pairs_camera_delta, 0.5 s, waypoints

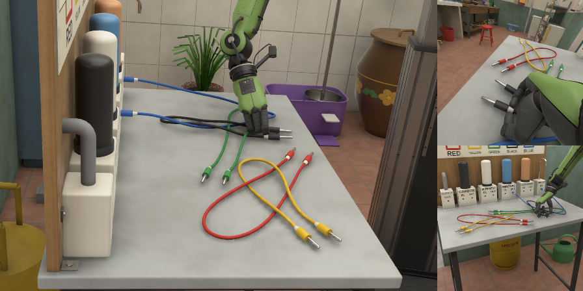R 111 -28 1396, 26 88 41, 2 41 -91, 5, tips 18 32 106, 18 60 108, 7 44 74, -10 40 66. Base. Camera 1317, 9 -91 -41

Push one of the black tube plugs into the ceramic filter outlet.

position x=+0 y=+1 z=+1 rotation rx=+0.0 ry=+0.1 rz=-0.1 grip=-5 thumb thumb_x=+0 thumb_y=+3 thumb_z=-1 index index_x=+1 index_y=-6 index_z=-1 middle middle_x=+0 middle_y=-1 middle_z=+0 ring ring_x=+0 ring_y=+0 ring_z=-1 | base forward=+0 left=+0 turn_left=+0.0
